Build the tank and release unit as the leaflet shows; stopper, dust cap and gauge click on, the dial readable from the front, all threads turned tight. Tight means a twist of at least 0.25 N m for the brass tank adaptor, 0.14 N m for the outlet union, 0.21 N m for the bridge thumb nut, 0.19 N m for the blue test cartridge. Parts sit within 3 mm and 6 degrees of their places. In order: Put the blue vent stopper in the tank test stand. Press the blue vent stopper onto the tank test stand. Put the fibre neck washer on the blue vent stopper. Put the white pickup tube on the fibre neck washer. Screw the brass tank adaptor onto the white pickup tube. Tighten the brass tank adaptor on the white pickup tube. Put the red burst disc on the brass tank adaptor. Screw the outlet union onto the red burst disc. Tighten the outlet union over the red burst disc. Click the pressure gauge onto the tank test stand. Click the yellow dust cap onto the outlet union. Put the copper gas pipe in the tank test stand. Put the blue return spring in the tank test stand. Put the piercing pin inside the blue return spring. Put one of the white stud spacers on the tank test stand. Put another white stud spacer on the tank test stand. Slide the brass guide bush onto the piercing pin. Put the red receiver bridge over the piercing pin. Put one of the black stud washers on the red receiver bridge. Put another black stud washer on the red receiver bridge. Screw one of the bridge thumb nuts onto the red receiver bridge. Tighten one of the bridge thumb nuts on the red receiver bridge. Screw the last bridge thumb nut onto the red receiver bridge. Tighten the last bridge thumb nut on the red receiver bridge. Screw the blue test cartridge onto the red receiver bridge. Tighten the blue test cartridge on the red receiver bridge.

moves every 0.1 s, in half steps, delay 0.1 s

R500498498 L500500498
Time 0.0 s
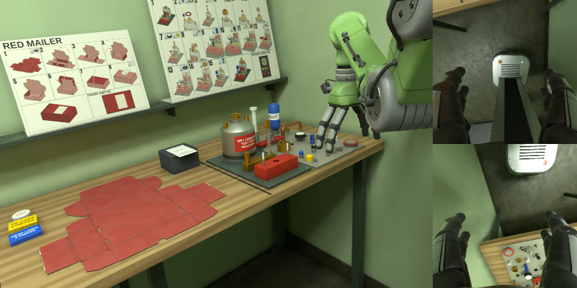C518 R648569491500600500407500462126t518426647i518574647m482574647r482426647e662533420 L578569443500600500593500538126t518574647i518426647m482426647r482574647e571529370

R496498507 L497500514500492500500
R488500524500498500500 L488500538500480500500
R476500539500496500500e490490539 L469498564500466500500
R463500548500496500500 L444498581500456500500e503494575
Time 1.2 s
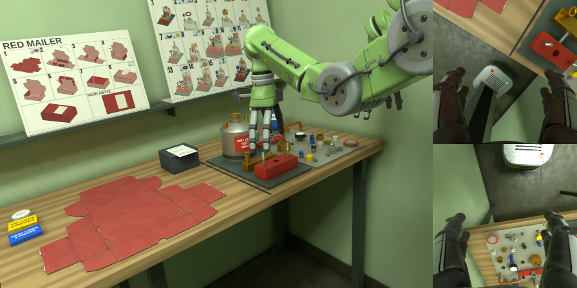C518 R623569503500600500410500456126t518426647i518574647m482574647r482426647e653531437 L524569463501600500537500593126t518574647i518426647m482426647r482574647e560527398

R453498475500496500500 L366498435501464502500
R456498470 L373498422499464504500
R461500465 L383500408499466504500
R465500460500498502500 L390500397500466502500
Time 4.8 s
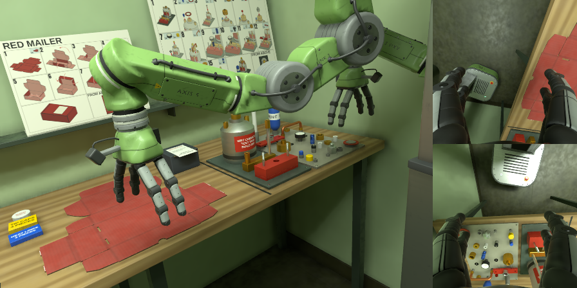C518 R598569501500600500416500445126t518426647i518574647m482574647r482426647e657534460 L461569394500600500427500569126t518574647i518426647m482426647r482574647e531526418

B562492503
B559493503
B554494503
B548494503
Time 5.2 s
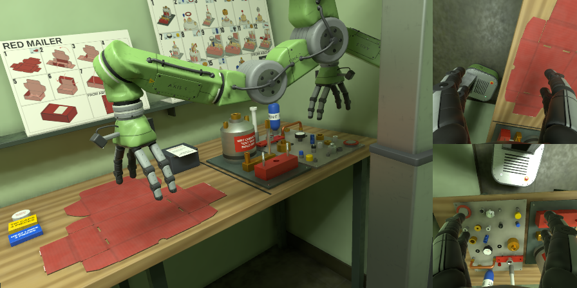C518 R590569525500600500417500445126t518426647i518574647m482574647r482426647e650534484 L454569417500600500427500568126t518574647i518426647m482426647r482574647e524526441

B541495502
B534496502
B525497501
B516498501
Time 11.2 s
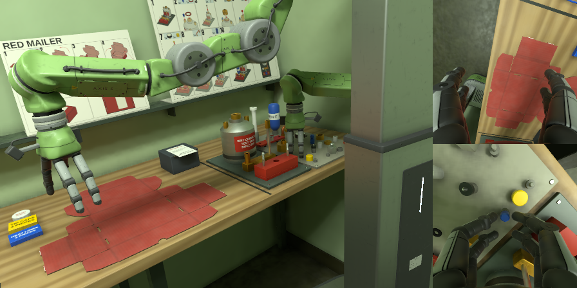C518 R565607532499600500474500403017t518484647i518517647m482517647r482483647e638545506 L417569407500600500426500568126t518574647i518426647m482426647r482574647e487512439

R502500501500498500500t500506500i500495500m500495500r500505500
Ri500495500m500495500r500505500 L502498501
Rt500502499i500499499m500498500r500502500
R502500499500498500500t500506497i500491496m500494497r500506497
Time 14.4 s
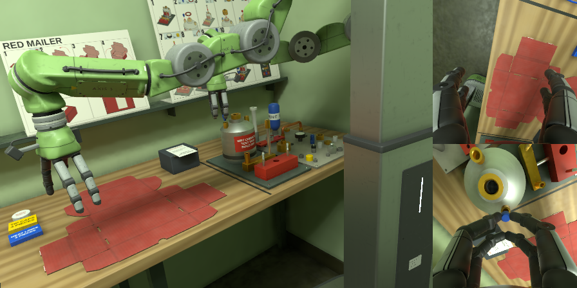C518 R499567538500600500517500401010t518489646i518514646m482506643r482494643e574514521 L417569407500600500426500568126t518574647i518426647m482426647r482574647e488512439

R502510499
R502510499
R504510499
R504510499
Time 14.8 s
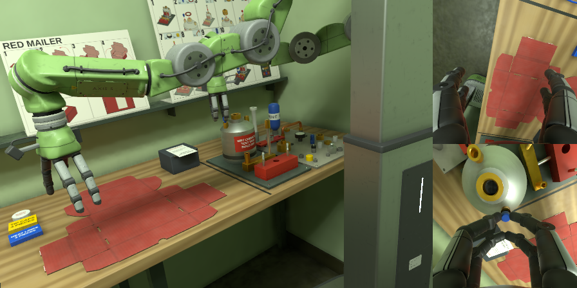C518 R499569538500600500517500401010t518489646i518514646m482506643r482494643e574515521 L417569407500600500426500568126t518574647i518426647m482426647r482574647e488512439

R504510499
hold
R502502499
hold
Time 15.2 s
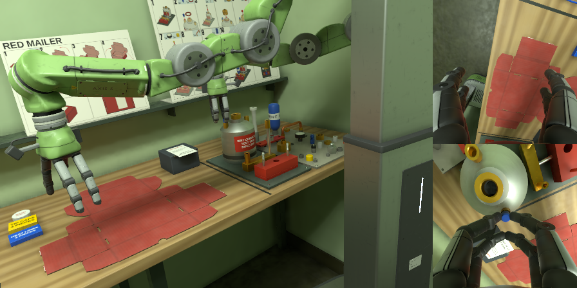C518 R499570538500600500517500401010t519489646i518514646m482506643r482494643e574516521 L417569407500600500426500568126t518574647i518426647m482426647r482574647e488512439

hold
Rt500511496i500484494m500491496r500509496
Rt500504499i500494499m500497499r500503499
R504500499500498500500t500499500i500501500m500501500r500499500
Rt500499500i500501500m500501500r500499500
Rt500498500i500501500m500502500r500498500
R502500499500498500500t500498500i500502500m500502500r500498500
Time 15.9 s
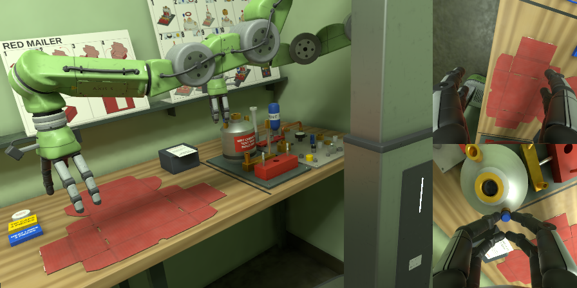C518 R499570538500600500518500402014t519487647i518517647m482508644r482492644e574516521 L417569407500600500426500568126t518574647i518426647m482426647r482574647e488512439

Rt500494499i500505499m500507500r500493500
R502496499i500506500m500509502r500491502
R504488499t500496500i500503500m500509502r500491502
R505480497499502502500i500499500m500506502r500494502
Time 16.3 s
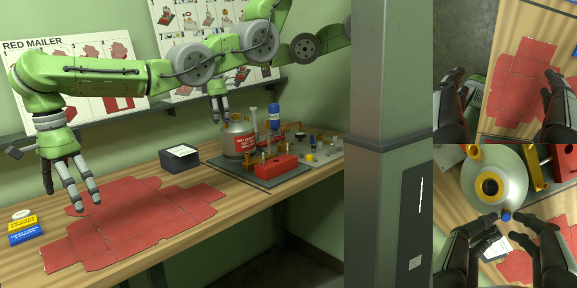C518 R499570538500600500519500402025t519481646i518522647m482516645r482484645e574515521 L417569407500600500426500568126t518574647i518426647m482426647r482574647e488512439

R503476497
R503476497500502500500m500502501r500498501
R502484499
hold
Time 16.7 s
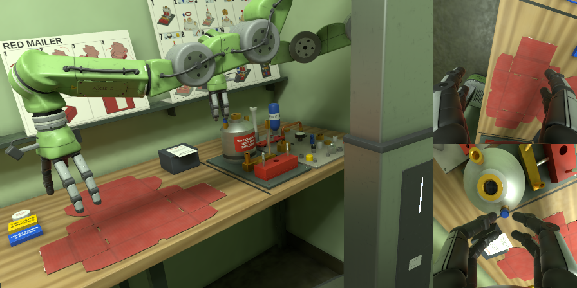C518 R499566538500600500517500402024t519480647i518520646m482519647r482481647e574514521 L417569407500600500426500568126t518574647i518426647m482426647r482574647e488512439

hold
Rt500503500i500498500m500497500r500503500
Rt500505500i500496500m500495500r500505500
Rt500505500i500496500m500495500r500505500
Rt500505500i500496500m500495500r500505500
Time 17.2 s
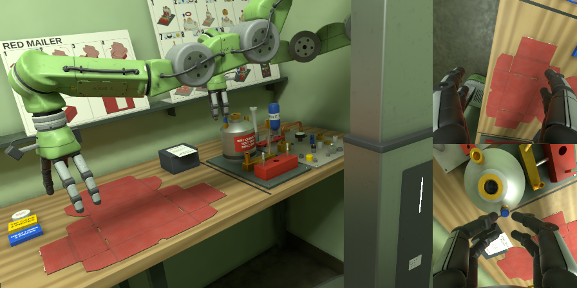C518 R499566538500600500517500402018t519484647i518517646m482516647r482484647e574514521 L417569407500600500426500568126t518574647i518426647m482426647r482574647e488512439

R504498499500498500500t500505500i500496500m500495500r500505500
Rt500505500i500496500m500495500r500505500
Rt500505500i500495500m500494500r500505500
R502502499t500505500i500495500m500494500r500506500
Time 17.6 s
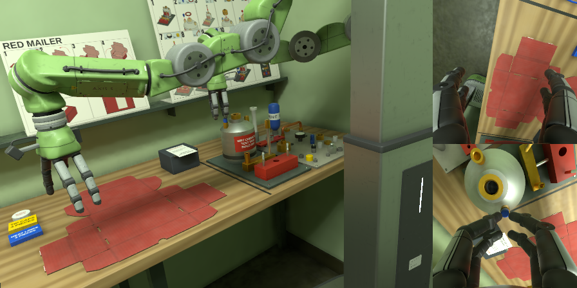C518 R499566538500600500518500402007t519490647i518513646m482511647r482489647e574514521 L417569407500600500426500568126t518574647i518426647m482426647r482574647e488512439

R502508499t500505500i500495500m500494500r500506500
R502510499i500495500
R504510499i500495500
R504512499t500506497i500491496m500489495r500511495
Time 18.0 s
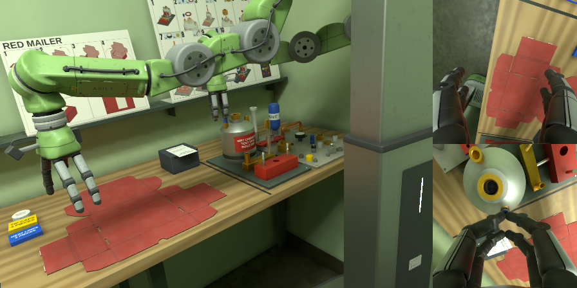C518 R499567538500600500518500402000t519495647i518509647m482507648r482493648e574514521 L417569407500600500426500568126t518574647i518426647m482426647r482574647e488512439

R504518499500502500500
R504522499
R504526499
hold
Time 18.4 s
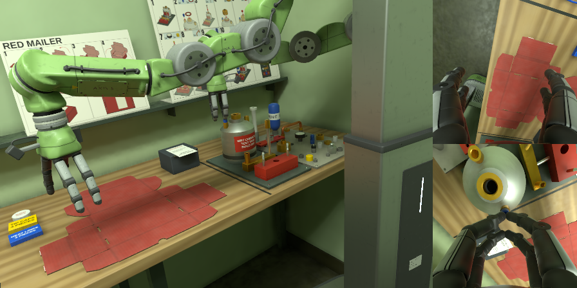C518 R498567538500600500517500401000t519495646i518510647m482506647r482494647e573514521 L418569407500600500426500568126t518574647i518426647m482426647r482574647e487512439

hold
R504518499
R504514499
R504508499
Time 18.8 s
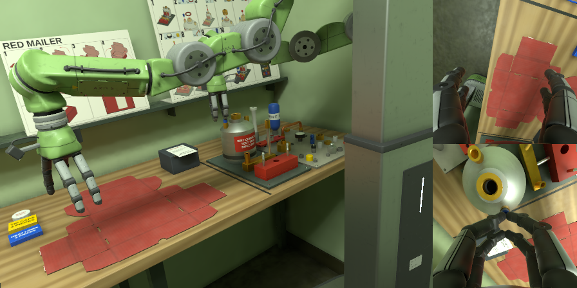C518 R499567538500600500517500401000t519495646i518510646m482506647r482494647e573514521 L418569407500600500426500568126t518574647i518426647m482426647r482574647e487512439

R506504500
R504500499
R504494499
R504490499
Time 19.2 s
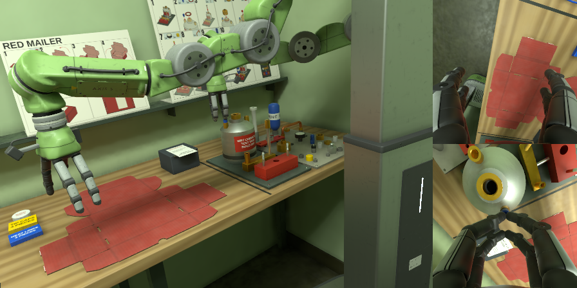C518 R498567538500600500517500401000t519495646i518509646m482506647r482494647e573514521 L417569407500600500426500568126t518574647i518426647m482426647r482574647e487512439

R504490499
Rt500506497i500490496m500488494r500512494
R504496499t500507497i500489496m500487494r500513494
Rt500508497i500488495m500486493r500514493
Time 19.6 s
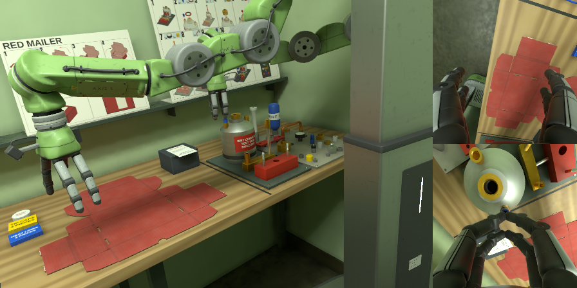C518 R499566538500600500517500401000t519496646i518508646m482505647r482494647e574514521 L417569407500600500426500568126t518574647i518426647m482426647r482574647e488512439

Rt500509496i500487494m500485492r500515492
Rt500510495i500485493m500483491r500517491
Rt500508496i500487494m500485493r500515493
R505498497t500502498i500496498m500494497r500506497
Rm500495497r500505497
Rt500502499i500497498
hold
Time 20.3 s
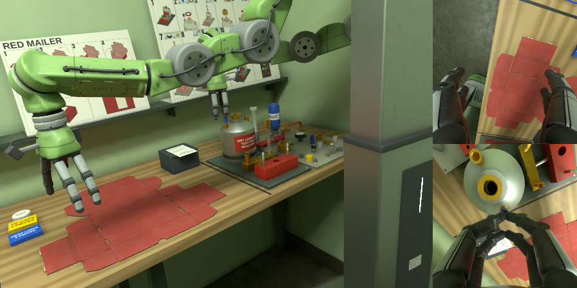C518 R499566538500600500517500401000t519495646i518508646m482506647r482494647e574514521 L417569407500600500426500568126t518574647i518426647m482426647r482574647e488512439

R502498499t500502499r500505498
R504496499m500495498
R521488500499496502500t500495500i500503500m500503499r500497499
R543478502499490502500t500479502i500518502m500519501r500481501
R578480504500482500500t500470501i500528501m500531500r500469500
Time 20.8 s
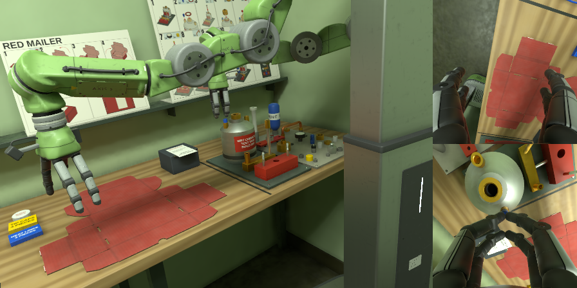C518 R502564538499600500520500402010t519487647i518513646m482511646r482489646e577516521 L417569407500600500426500568126t518574647i518426647m482426647r482574647e488512439

R605488506501474498500t500475499i500525500m500528500r500472500
R627500508501468498500t500487499r500484499
R637510509501466498500m500506500
R643522509501466498500i500502500
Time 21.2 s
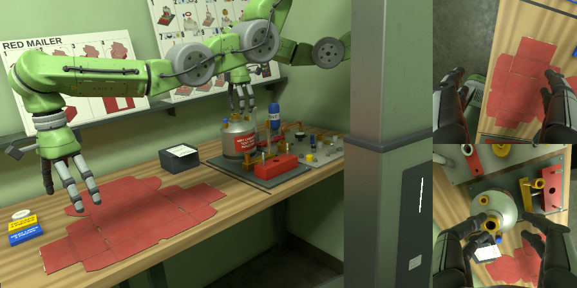C518 R526563540498600500540501408058t519463647i518537647m482538647r482462646e598523518 L417569407500600500426500568126t518574647i518426647m482426647r482574647e487512439

R643530509499466496500
R641538510499466496500
R637546509499468496500i500499500m500499500r500501500
R637552509501468496500e612514458
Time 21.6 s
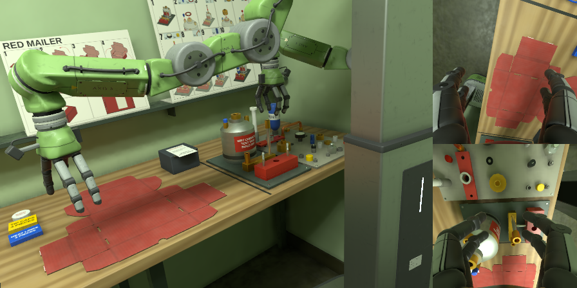C518 R554570542498600500560501420059t519463647i518538647m482538647r482462646e623529512 L417569407500600500426500568126t518574647i518426647m482426647r482574647e487511439

R637554509501468496500
R637556509501468498500
R635558508501468498500
R635556508501468498500e573512428 Le498498499
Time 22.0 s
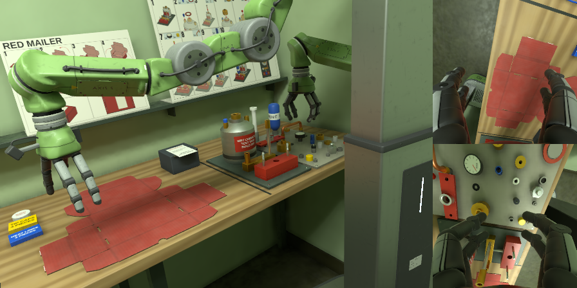C518 R581581544499600500576501435059t519463647i518537647m482537647r482463646e644530501 L417569407500600500426500568126t518574647i518426647m482426647r482574647e487511439

R635556508501468498500
R635556508501468498500
R633556510501468498500
R616554509501472498500
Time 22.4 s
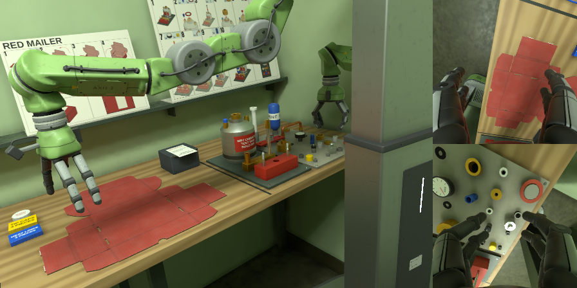C518 R608592547498600499589501454059t519463647i518537647m482537647r482463646e651530483 L417569407500600500426500568126t518574647i518426647m482426647r482574647e487511439

R592552506501476496500
R559548505503484497500
R532542503
R514528502
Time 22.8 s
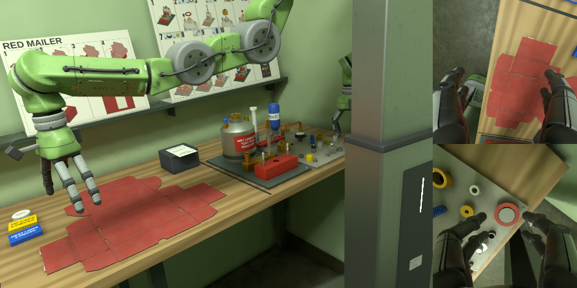C518 R621602547499600500594501465059t519463647i518537647m482537647r482463646e646530475 L417569407500600500426500568126t518574647i518426647m482426647r482574647e487511439

hold
R504502501500498500500
hold
R502500501500500500500
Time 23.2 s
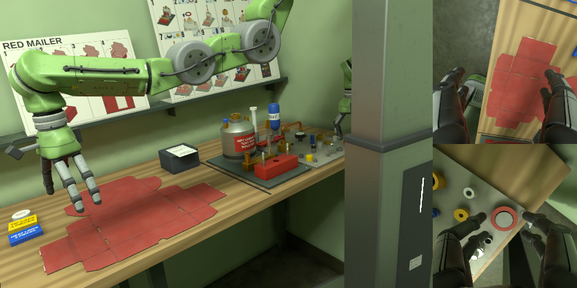C518 R622603548500600500594500466059t519463647i518537647m482537647r482463646e646531475 L417569407500600500426500568126t518574647i518426647m482426647r482574647e487511439

hold
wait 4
R501502502
hold
hold
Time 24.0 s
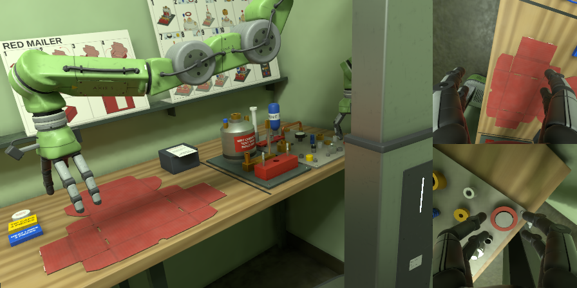C518 R622603548500600500594500465059t519463647i518537647m482537647r482463646e646531476 L417569407500600500426500568126t518574647i518426647m482426647r482574647e487511439

hold
R500508500
R500518500
R500526500e501518502 Le498498499
R501526502
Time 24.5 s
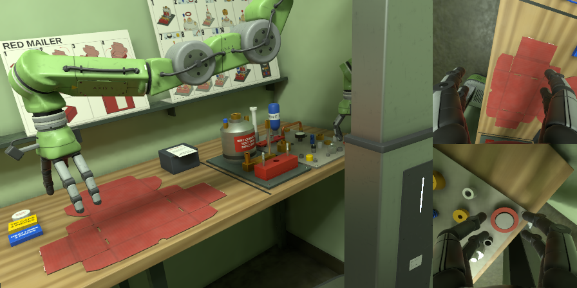C518 R622606548500600500594500465059t519463647i518537647m482537647r482463646e646532476 L417569407500600500426500568126t518574647i518426647m482426647r482574647e487511439

R501520502
R501510502
R502506501
hold
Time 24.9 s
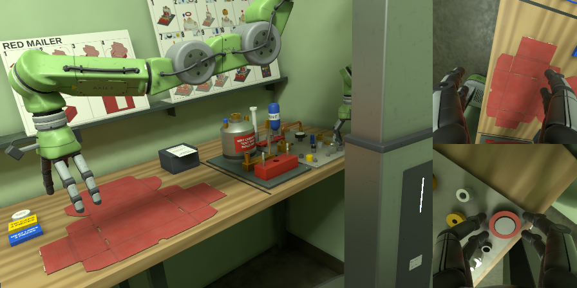C518 R622609548500600500594500465059t519463647i518537647m482537647r482463646e646534476 L417569407500600500426500568126t518574647i518426647m482426647r482574647e487511439

hold
hold
R502500501500498500500t500506500i500495500m500494500r500505500
Rt500510500m500490500r500510500
Rt500505500i500495500m500495500r500505500
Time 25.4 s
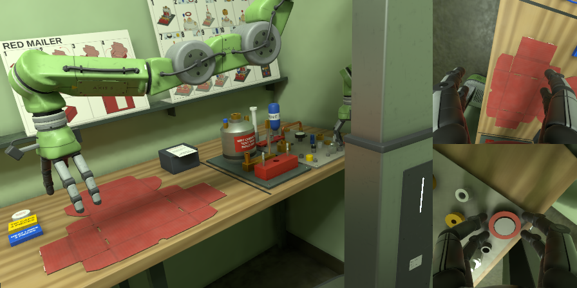C518 R622609548500600500594500466050t519468647i518534647m482533647r482467646e646534476 L417569407500600500426500568126t518574647i518426647m482426647r482574647e487511439

Rt500505500i500495500m500494500r500505500
R502500501500498500500i500495500r500504500
Rt500504499i500495499m500494498r500506499
R502500501500498500500t500509497i500488497m500486496r500513497
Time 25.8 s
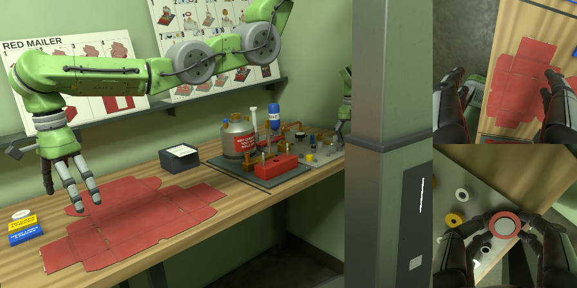C518 R622609548500600500594500467042t519472647i518530647m482529647r482471647e646534476 L417569407500600500426500568126t518574647i518426647m482426647r482574647e487511439

Rt500514495i500481494m500479493r500519494
R502502501500498500500t499512496i500484495m500482494r500516495
R500498500t499510497i500486496m500484495r500514496
R496478501i500488497m500485496r500512497
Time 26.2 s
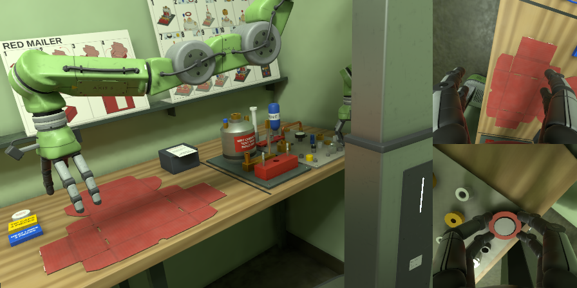C518 R622609548500600500595500468038t519473646i518527646m482527646r482474646e646534476 L417569407500600500426500568126t518574647i518426647m482426647r482574647e487511439

R485456500
R458446500t499510498
R429446500498502499500
R403444503498504501500
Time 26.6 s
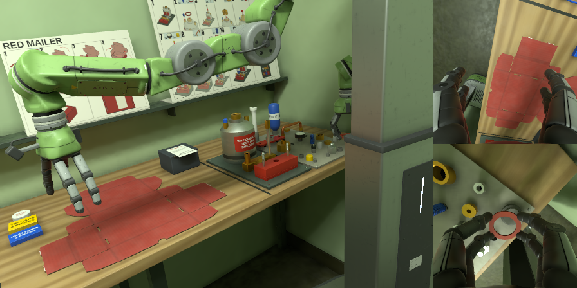C518 R613599548501600500595500468039t519473646i518528646m482527646r482473646e650533480 L417569406500600500426500568126t518574647i518426647m482426647r482574647e487511439

R389446501499504502500
R381444501499504502500t499509498i500489498m500487497r500512497
R380444498t499508498i500490498m500488497r500511497
R379442500498504501500
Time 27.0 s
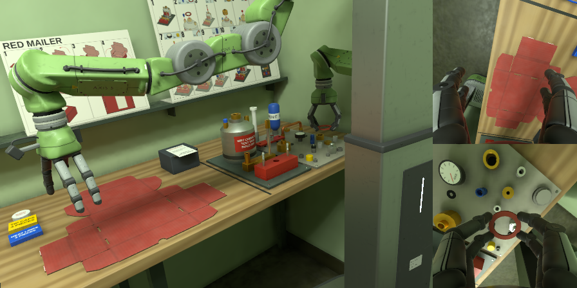C518 R590588547501600501594500465040t519473646i518528646m482527646r482473646e647534496 L417569407500600500426500568126t518574647i518426647m482426647r482574647e487511439

R382440499498504501500i500490498m500489498r500509498
R382438499499504502500t500507498i500491498
R384440499499504502500
R384442499
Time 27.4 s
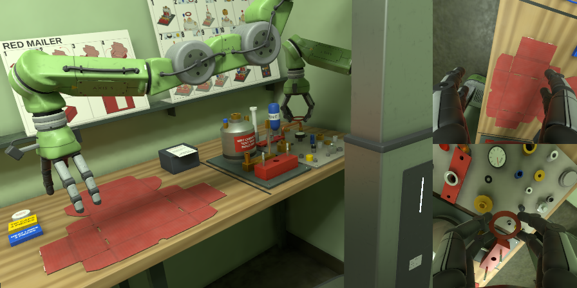C518 R565576547501600500593499462040t519473646i518528646m482528646r482473646e630532510 L417569407500600500426500568126t518574647i518426647m482426647r482574647e487511439

R384444499499504502500m500489497r500509498
R380450498499504502500
R377456499499504502500
R375464499499504502500
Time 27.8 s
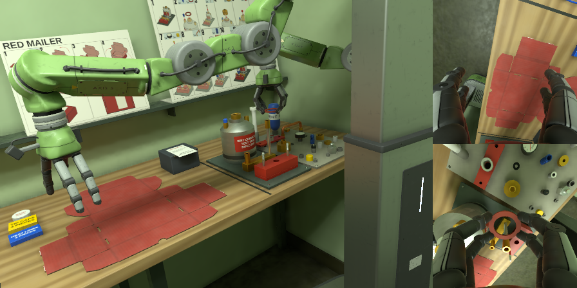C518 R540566546501600500592499460040t519473646i518528646m482527646r482473646e608524518 L417569407500600500426500568126t518574647i518426647m482426647r482574647e487511439

R377472499
R390484499501504504500
R413496499
R446510499
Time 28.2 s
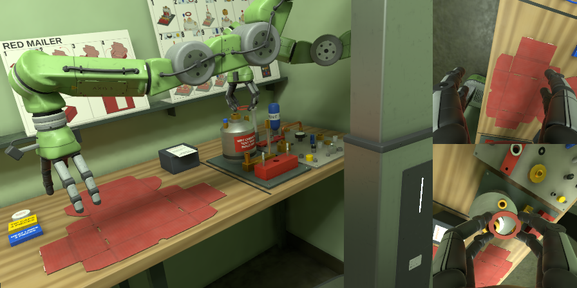C518 R517563546502600500591498458040t519473646i518528646m482527646r482473646e588518522 L417569407500600500426500568126t518574647i518426647m482426647r482574647e488511439

R473520500
R494518500
hold
hold
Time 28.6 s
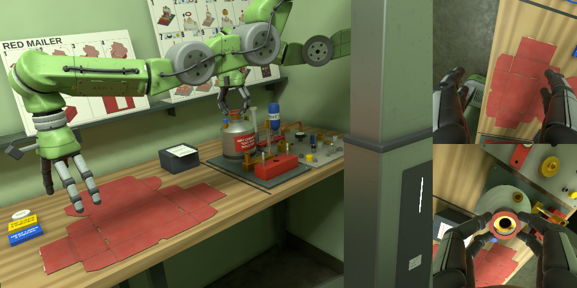C518 R513566546500600500591500458040t519473646i518528646m482527646r482473646e585519523 L417569407500600500426500568126t518574647i518426647m482426647r482574647e488511439

hold
hold
hold
R502498499
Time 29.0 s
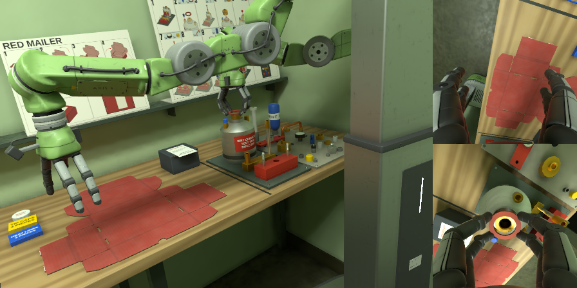C518 R513566546500600500591500458040t519473646i518528646m482527646r482473646e586519523 L417569407500600500426500568126t518574647i518426647m482426647r482574647e488511439

hold
hold
Rt499508498i501491498r501510497
R503500497
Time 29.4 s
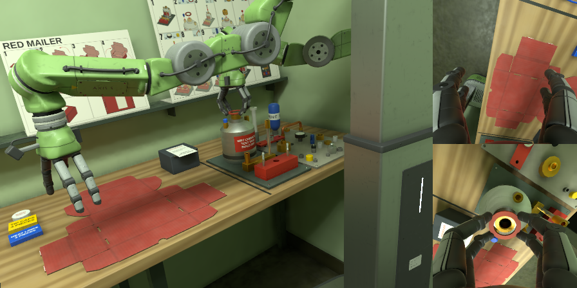C518 R513566546500600500591500458040t519473646i518528646m482527646r482473646e586519523 L417569407500600500426500568126t518574647i518426647m482426647r482574647e488511439

R503504497
R503508497
R504510499i501490497m501488497r501510497
R504510499
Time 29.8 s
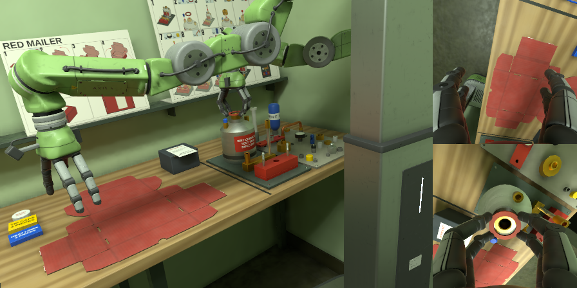C518 R513567545500600500591500458040t519473646i518528646m482528646r482473646e586520523 L417569407500600500426500568126t518574647i518426647m482426647r482574647e488511439

R504510499i501490497m501488497r501511497
R502510499t499509497i501489497m501487497r501512497
R502510499t499510497i501488497m501486496r501512497
R502510499i501487497m501486496r501513497
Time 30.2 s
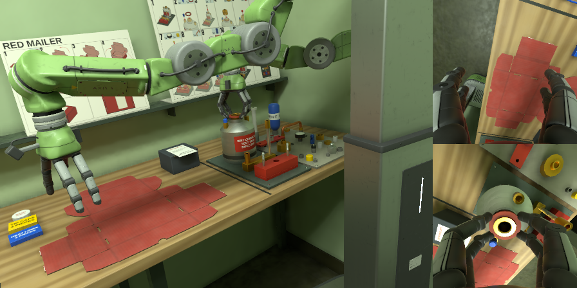C518 R513570545500600500591500458040t519473646i518528646m482528646r482473646e586521523 L417569407500600500426500568126t518574647i518426647m482426647r482574647e488511439

R502510499m501485496r501514496
Rt500511497i501486496m501484496r501514496
Ri501486496m501485496r501514496
Rt499510497i501487497m501485496r501513497
hold
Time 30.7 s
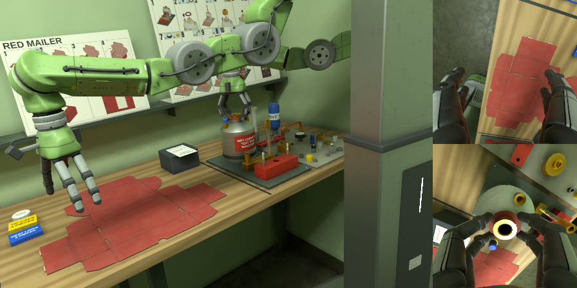C518 R513571545500600500591500458040t519473646i518528646m482528646r482473646e586522522 L417569407500600500426500568126t518574647i518426647m482426647r482574647e488511439

Rt500506498i500493498m500492498r500507498
Rt500501500i500499500m500499500r500501500
Rt500499500i500501500m500501500r500499500
R502498499500498500500t500498500i500501500m500501500r500499500
Rt500498500i500502500m500502500r500498500
Rt500498500i500502500m500502500r500498500
Rt500495500i500505500m500505500r500495500
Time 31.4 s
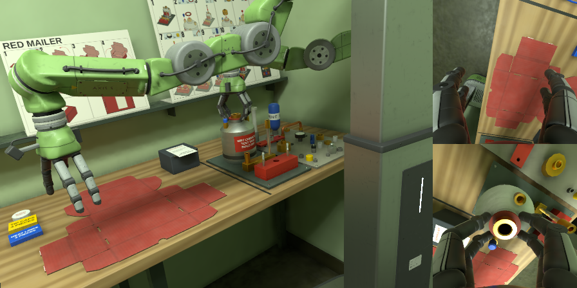C518 R513571545500600500591500458046t519470646i518531646m482530647r482470646e586522522 L417569407500600500426500568126t518574647i518426647m482426647r482574647e488511439

hold
Ri500503500
R505488504500502500500t499504500i500496500m500495500r500504500
R510470509500504500500m500495500
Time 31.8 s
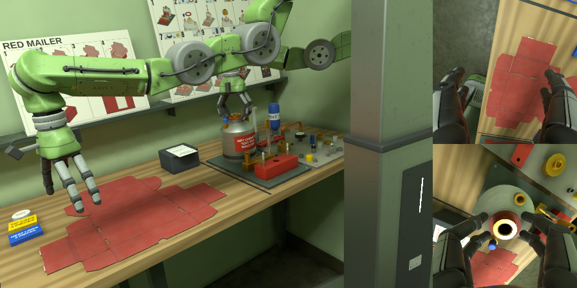C518 R513570546500600500591500458052t519467646i518534646m482533647r482467646e586522523 L417569407500600500426500568126t518574647i518426647m482426647r482574647e488511439

R517460528500510500500t500504500
R531464557500520500500i500497500m500497499
R544478586500528500500t500509499i500487498m500487497r500512498
R548492606500536500500t500500501i500500501m500499500r500500501
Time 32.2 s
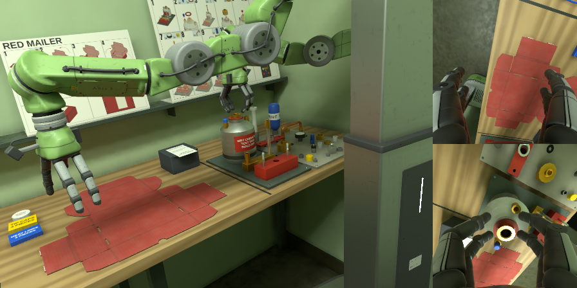C518 R518564556500600500585500447039t519473646i518527646m482526645r482473646e588519527 L417569407500600500426500568126t518574647i518426647m482426647r482574647e488511439

R547500618500540500500t500499501i500501501m500503501r500498501
R546504622500540500500
R542506612500538500500t500499500
R537508594502532499500i500501500
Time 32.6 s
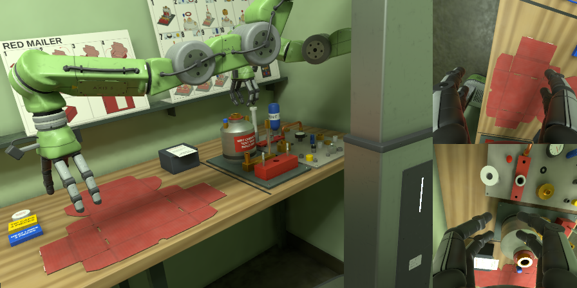C518 R527565581500600499567499426040t519472647i518528647m482528646r482472647e590518538 L417569407500600500426500568126t518574647i518426647m482426647r482574647e487511439

R530512569502524499500
R519518541502514501500
R509518517502508501500
R507512506
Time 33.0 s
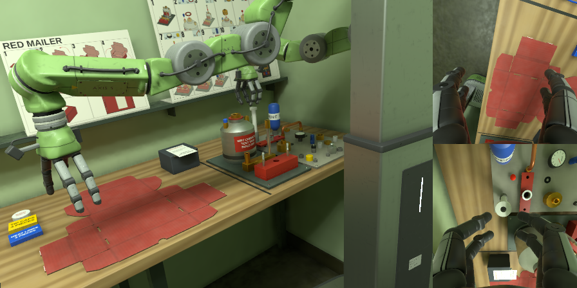C518 R531568591500600499557499418041t519471647i518528647m482528646r482471647e590518544 L417569407500600500426500568126t518574647i518426647m482426647r482574647e487511439

hold
R502498499
hold
hold
R502506499499498502500
